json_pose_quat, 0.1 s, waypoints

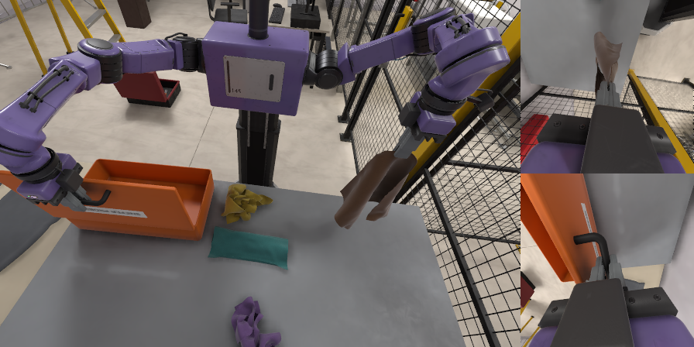R 641 -323 1167, -3 0 -100, 100 5 -3, 12. L 453 391 1280, -1 0 -100, -100 1 1, 2. Base. Camera 873 105 1657, -62 -5 -78, -14 99 4
{"right": {"position": [0.641, -0.323, 1.167], "rotation": [0.011, -0.688, -0.725, 0.013], "gripper": 0.012}, "left": {"position": [0.453, 0.391, 1.280], "rotation": [0.002, 0.703, -0.712, -0.002], "gripper": 0.002}, "base": [0.000, 0.000, 0.000]}

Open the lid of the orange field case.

{"right": {"position": [0.652, -0.322, 1.163], "rotation": [0.016, -0.685, -0.729, 0.012], "gripper": 0.008}, "left": {"position": [0.453, 0.392, 1.280], "rotation": [0.002, 0.699, -0.715, -0.004], "gripper": 0.000}}
